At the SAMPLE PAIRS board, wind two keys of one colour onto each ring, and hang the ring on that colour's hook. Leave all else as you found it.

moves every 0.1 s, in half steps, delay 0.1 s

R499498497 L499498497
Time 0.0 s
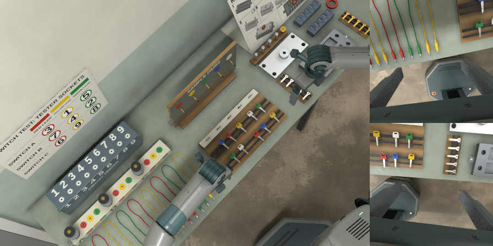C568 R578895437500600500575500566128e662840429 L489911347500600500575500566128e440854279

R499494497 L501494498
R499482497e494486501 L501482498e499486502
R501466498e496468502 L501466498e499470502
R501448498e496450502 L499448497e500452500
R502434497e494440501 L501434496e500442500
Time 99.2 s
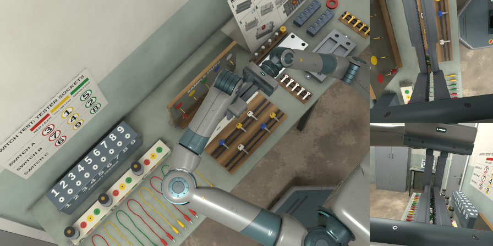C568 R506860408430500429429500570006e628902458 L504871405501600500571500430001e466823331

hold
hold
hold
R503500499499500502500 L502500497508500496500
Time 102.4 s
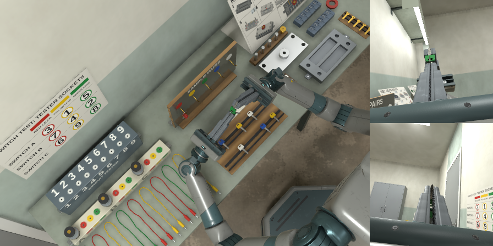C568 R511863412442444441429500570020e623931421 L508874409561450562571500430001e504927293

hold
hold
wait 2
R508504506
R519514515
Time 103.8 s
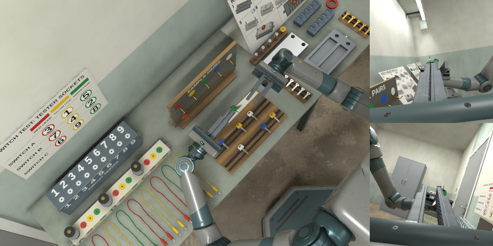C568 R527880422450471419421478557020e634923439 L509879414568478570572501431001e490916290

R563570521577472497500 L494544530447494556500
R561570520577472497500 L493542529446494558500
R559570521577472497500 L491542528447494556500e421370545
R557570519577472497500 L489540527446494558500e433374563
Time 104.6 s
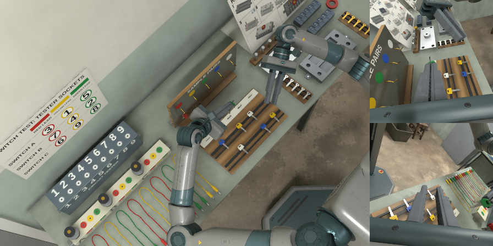C568 R546904428478549416410456498020e638899462 L506894425551560562573508432001e465878302

R537572506577472497500e500440536 L479534524446494558500
R532572503577472497500e489450527 L476530525446492558500
R527574496576474498500e480450523 L472530527447494556500
R521574490574474497500e468462515 L468530529447494556500
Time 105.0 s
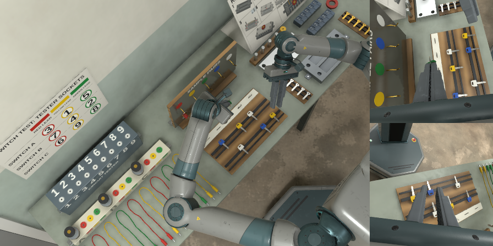C568 R552916430491581442412466467020e639889468 L503900429525588541572511432001e464862322

R517568490572474498500e456464511 L461530536453496551500
R515562488567476497500e449468507 L452528545462496542500
R511548491557480498500e449468507 L447526549475496529500
R508536491543486500500e457466507 L451520544487498515500
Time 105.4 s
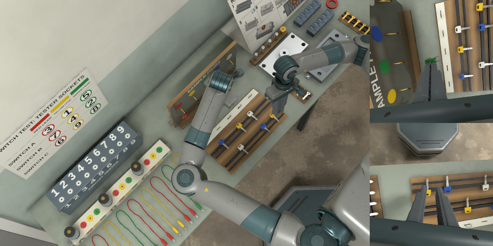C568 R555928429499598479418487444020e634883471 L497905435497599515571513430001e473851345

R506522495529490500500e469472506 L459514535
R503510495e483484503 L468508529
Re492492502 L473506525
L474510524
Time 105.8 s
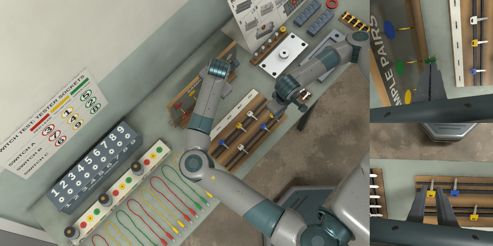C568 R556934428500600500422500437020e628878472 L489908442490599509570513430001e478849353

L477514520
L483520518
L488518511
L494512505
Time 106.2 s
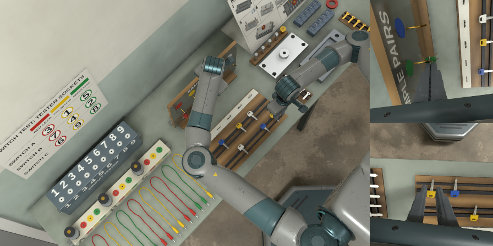C568 R556934428500600500423500437020e628877472 L485911447490599509570513430001e480850356

hold
hold
hold
hold
hold
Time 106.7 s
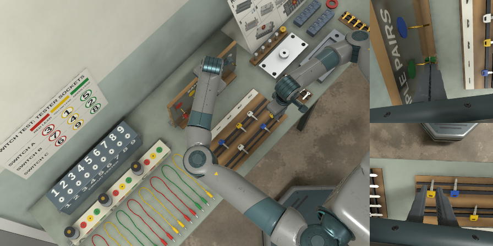C568 R556934428500600500423500437020e628877472 L484912448490599510570514430001e481850356

R499498497 L501498496
R499500497 L499498494
hold
hold
R499498497
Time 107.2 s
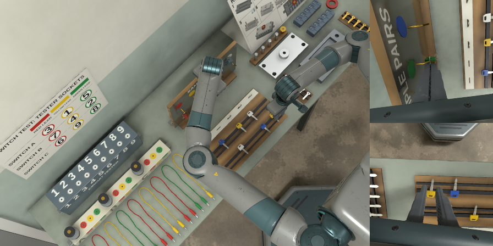C568 R556934428500600500423500437020e628878472 L484912447490599510570514430001e480850356

hold
hold
L501498498500500500515
hold
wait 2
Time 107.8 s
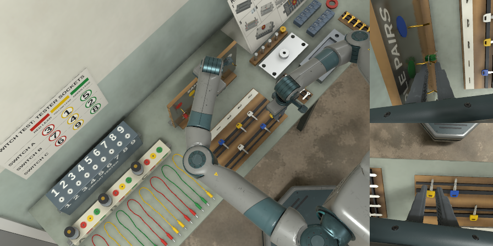C568 R556934428500600500423500437020e628878472 L484912447490599510570514430016e481850356

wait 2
L498492492
L496484485
L497476472
L508472460
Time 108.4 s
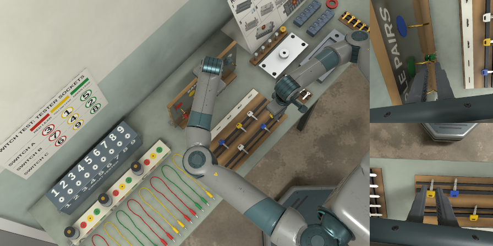C568 R556934428500600500423500437020e628878472 L484912447490599510570514430016e480850355

L530480445
L555498433498500496500
L576532431495500494500
L585574439491500492500e496550481
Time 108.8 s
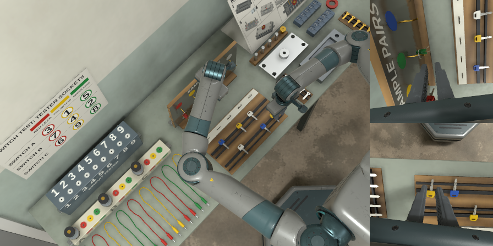C568 R556934428500600500423500437020e628878472 L489909438491599510570513430016e475851348

L579600455488500489500
L567612466487500487500
L550598476489500488500
L531578483491500489500
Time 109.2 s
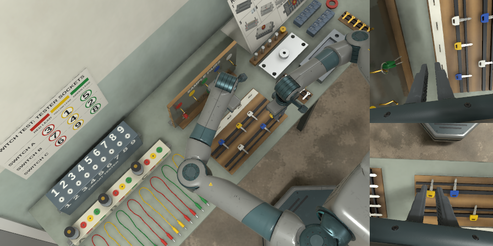C568 R556934428500600500423500437020e628877472 L500922431495600505571507430016e476858347

L517550490
L509526494
hold
hold
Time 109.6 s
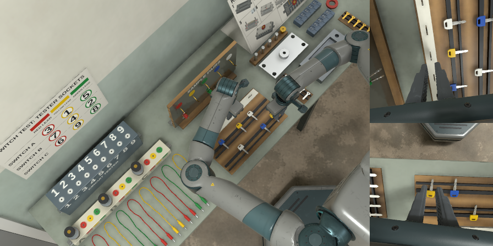C568 R556934428500600500423500437020e628877472 L504933429500600500571500430016e478865348

hold
R499514497 L499514497
R499530494500502500500 L498528496
R499548494 L499546494
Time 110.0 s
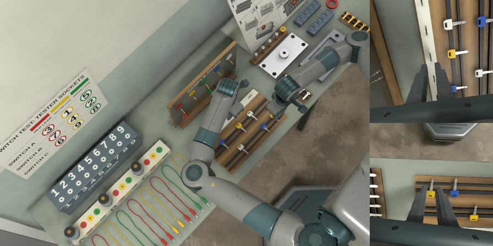C568 R556935428500600500423500437020e628878472 L504934429500600500571500430016e478865348

R499554494 L501552496
R499550497 L499548497
R499538497 L501536498
R501522498 L499520497
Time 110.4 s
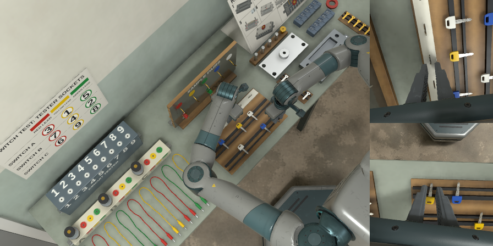C568 R556943427500600500422500437020e629882470 L504943429500600500571500429016e479870347

hold
L499502497
hold
hold
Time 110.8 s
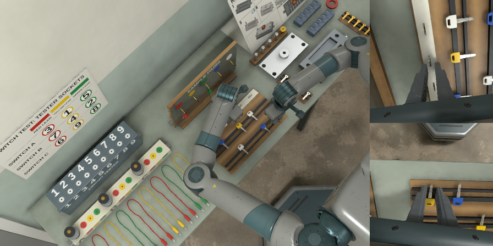C568 R556945427500600500422500437020e629883470 L504944429500600500571500430016e480871347

hold
L502498501
hold
hold
hold
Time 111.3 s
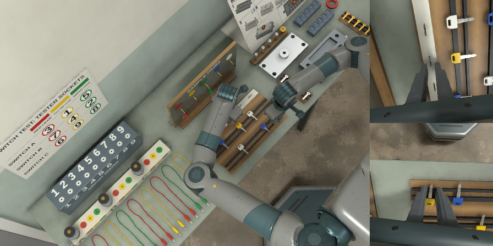C568 R556945427500600500422500437020e629883470 L504945429500600500571500430016e480872347

hold
R501502498500500500480 L501498498500500500484
hold
hold
hold
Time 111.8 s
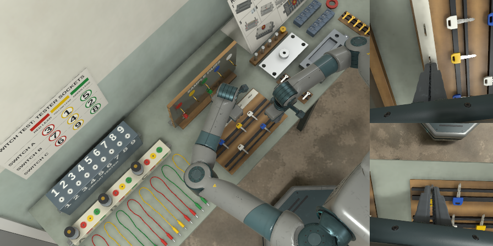C568 R556945427500600500422500437006e629883470 L504945429500600500571500430001e480872347

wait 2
R502484497 L501486498
R502462497498502499500 L501472498
R499426497494504498500 L501446498e493468507
R498398499486510500500 L501422496
R494382501468522500500 L501392488
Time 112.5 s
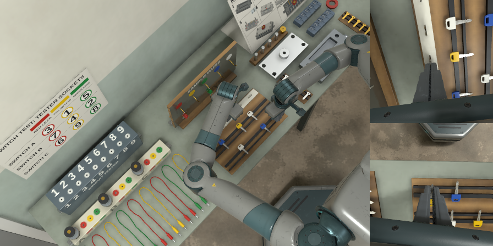C568 R556938427500600498421499438006e628881470 L504940429500600500571500430001e479870347

R492380502450534502500 L499370480
R488386504437542503500 L501352467
R487396505432544504500 L500346454
R485404504430546503500 L501344442e468412473
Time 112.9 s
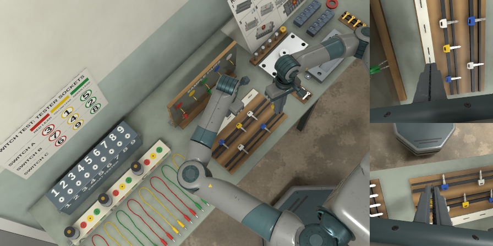C568 R554919428496596472412484456006e633875474 L504919426500600501571501430001e475860346

R481408504430546503500 L499346434e466392465
R474406502430548503500 L498348431e466374458
R467402499430548503500 L500350430e472366452
R458398494430548503500 L500360432e482376456
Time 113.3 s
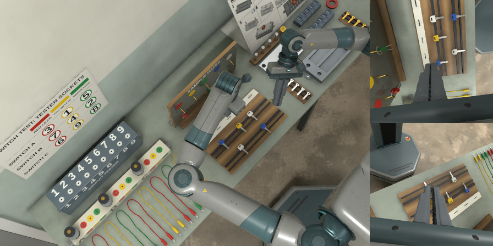C568 R551904429482578440405471490006e644875475 L503894416500600501571501430001e469843340

R449394490430548503500 L499374437e488380453
R436386481428548502500 L500400450e494406462
R421380473431548502500 L500428464
R408378461434546501500 L500458478
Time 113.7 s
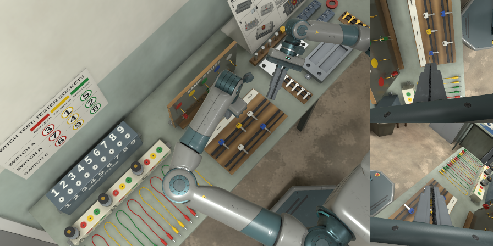C568 R542887427462550422408473528006e649878474 L503874407500600501571501429001e466823332

R396378454438546502500
R391380447441544501500
R390386442443540502500
R395404441449534504500
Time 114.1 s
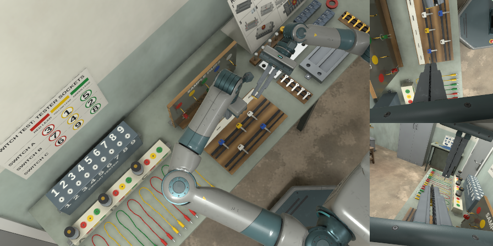C568 R526867421442523422419487557006e645882472 L503871405500600500571500430001e466819330

R406426439458528505500
R426458445471518507500
R448484452482510509500
R469498467
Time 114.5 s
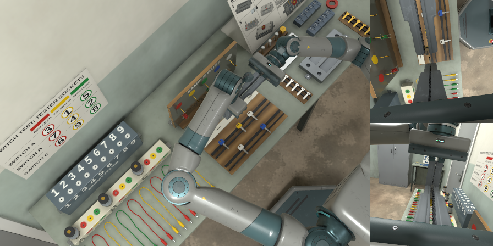C568 R511856413430504428428500570006e636886470 L503871405500600500571500430001e466819330

hold
L502498497
hold
hold
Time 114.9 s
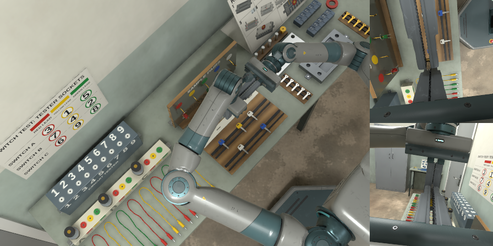C568 R508856410430500429429500570006e633889467 L503871405500600500571500429001e466819330

hold
R494500491
R487500484
R486502481
R487506484
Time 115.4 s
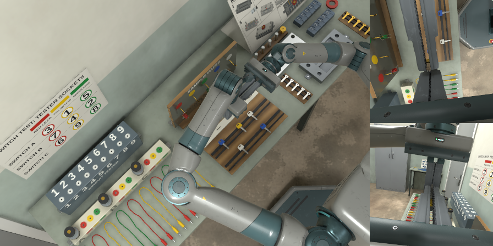C568 R507856409430500429429500570006e631889467 L503871405500600500571500430001e466819330

R494512491
R499516494
R501516496
R501516496
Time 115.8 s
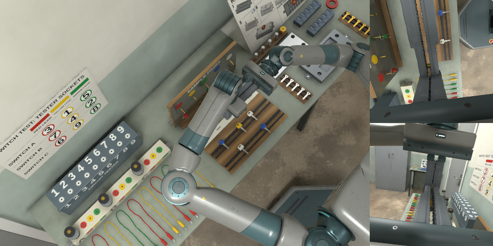C568 R505858407430500429429499570006e631890466 L503871405500600500571500430001e466819330

R501514496
R499510497
hold
hold
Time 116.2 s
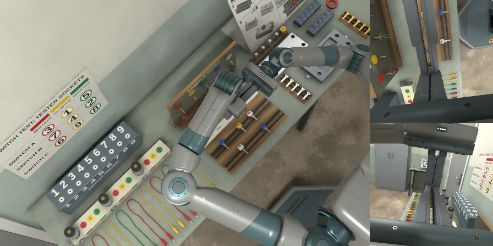C568 R505860407430500429429499570006e631891466 L503871405500600500571500430001e466819330

hold
R501500498
R503500499498500499500
R506498502494500505500
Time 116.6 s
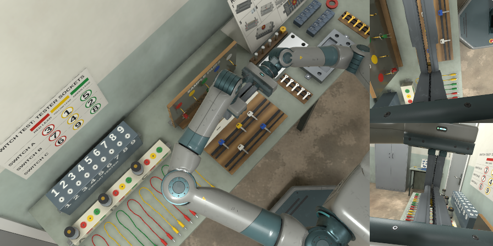C568 R505860407430500429429500570006e631891466 L503871405500600500571500430001e466819330

R508498506487500513500
R512498508476500525500
R515500510466500532500
R515502513460500538500
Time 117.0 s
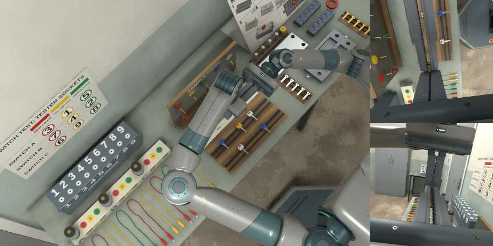C568 R506860408430492429429500570006e632898462 L503871405500600500571500429001e466819330

R516504516459500540500
R515506513465502534500e478608379
R512506511472502527500e479578403
Re483544440
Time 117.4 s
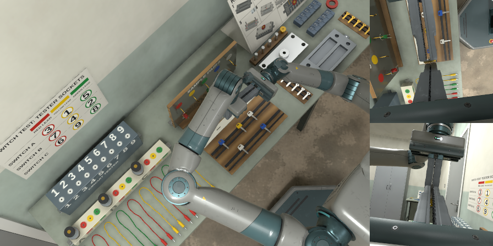C568 R509861411435462434429500570006e630918443 L503871405500600500571500430001e466819330

hold
R503498499498500503500
hold
hold
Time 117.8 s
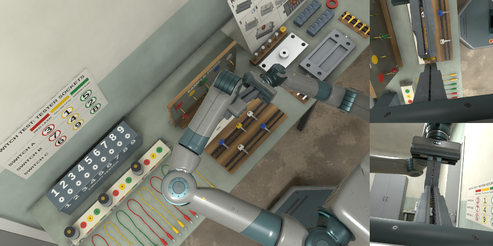C568 R509862411438453437429500571006e629924436 L503871405500600500571500430001e466819330

hold
R501498498500500500514
hold
hold
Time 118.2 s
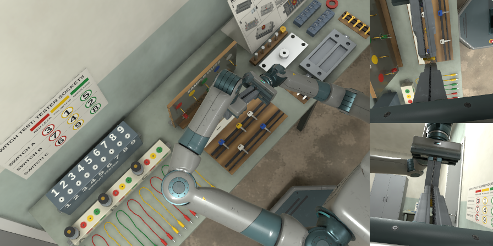C568 R509862411438453437429500570010e629924435 L503871405500600500571500430001e466819330

hold
hold
hold
R509502504 L497498493
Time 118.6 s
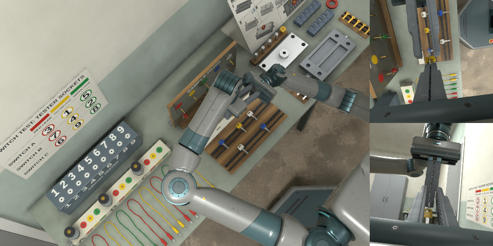C568 R509862412438453437429500570020e629924435 L503871405500600500571500430001e466819330

R519510515 L488498485
R534528528507498500500 L474498470
R546548539517492500500 L460498456
R547564534533484501500 L451498445
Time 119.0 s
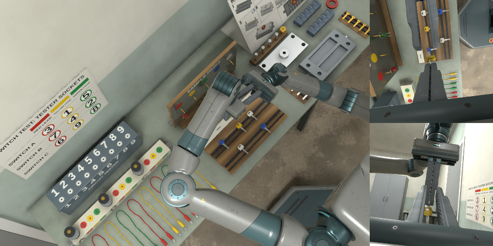C568 R512863414438454437429499570020e631924436 L501871403500600500571500429001e465819328

R540574520550478500500 L447498440
R528578505565472501500 L451498445
R519578496572470501500 L460498456
R516578491575468500500 L474498470
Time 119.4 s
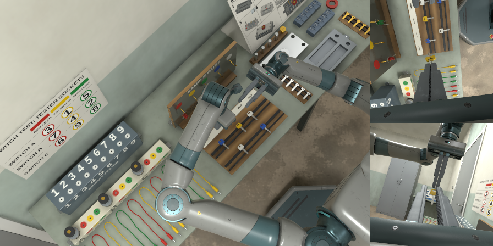C568 R518875418445470422422484561020e633917445 L493871395500600501571500430001e461821317

R512576489575468500500 L488498482
R511576491575468500500
R510576492575470500500e442426543
R509576494575470500500 L501498498
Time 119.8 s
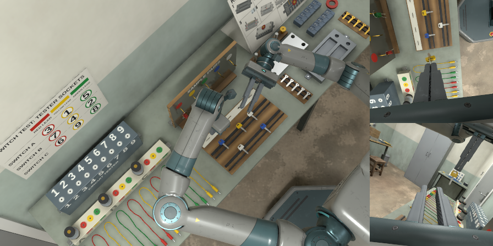C568 R520888416461506408414463535020e626904456 L489871391500600500571500429001e460822313

R508574496575470500500
R507574497575470500500
R506574499575470500500
R507576500575468500500
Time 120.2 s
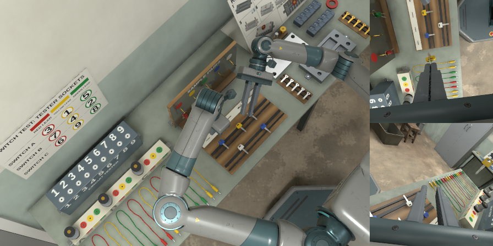C568 R521901415476544413410456502020e618893461 L489871391500600500571500429001e460822313

R506574502575468500500
R503574502575468500500
R502574504574470502500
R501574506574470502500
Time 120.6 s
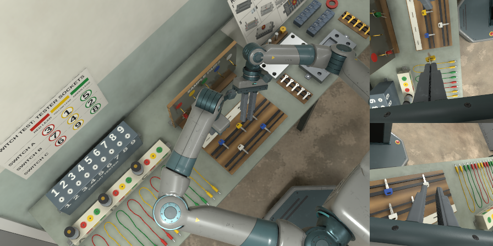C568 R522915416492580440414464464020e608883463 L489871391500600500571500430001e460822313

R501572506574470502500
R498568506571470502500
R498562506565474501500
R497550505555478501500
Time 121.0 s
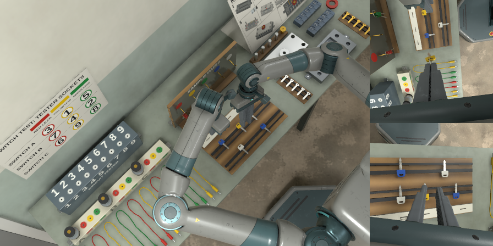C568 R522926417498596471421481441020e602879462 L489871391500600500571500429001e460822313

R499536502540484501500
R501522503528488502500
R502510501514494500500
hold
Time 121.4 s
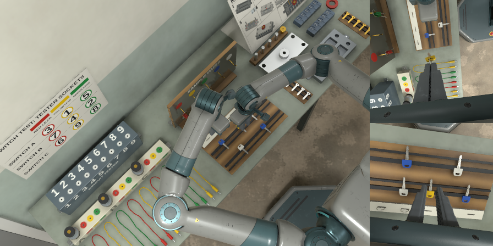C568 R521933417500600498428498430020e595877459 L489871391500600500571500429001e460822313

hold
hold
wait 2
R503498499 L504498501
R504498501
